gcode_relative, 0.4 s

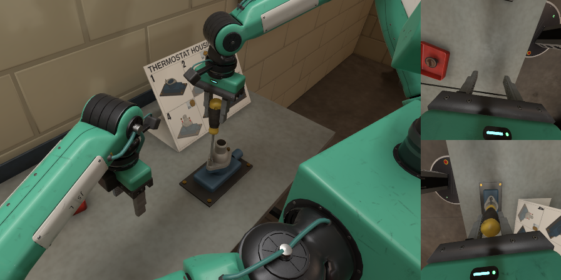R 467 61 270, 0 1 -100, 92 39 1, 33. L 376 338 221, 1 0 -100, -97 -25 -1, 60. Base. Camera -11 444 738, 58 -46 -67, -57 -82 6

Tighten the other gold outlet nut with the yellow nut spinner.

T1 G91 G1 X0.8 Y0.3 Z0.3 A0.2 B-0.2 C-30.2 S0.2
